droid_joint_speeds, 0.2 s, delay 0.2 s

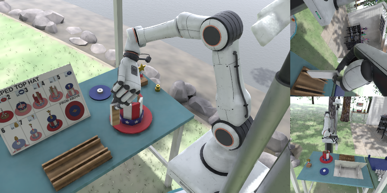R joints -3 17 105 8 109 140, 485 204 1080, 18 59 -79, -95 31 1, 0, tips 22 54 175, 23 82 177, 10 64 89, -14 60 80, -31 60 72. Torso joints 573. Base. Camera -168 661 1857, 53 -51 -68, -66 -75 4

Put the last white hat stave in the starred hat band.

[0.51, -0.17, 0.01, 0.02, 0.06, 0.22, 1.00, 0.000, 0.000, 0.000, 0.000, 0.000, 0.000, 0.000, 0.000, 0.000, 0.000, 0.000, 0.000, 0.000, 0.000, 0.000, 0.000, 0.000, 0.000, 0.00]
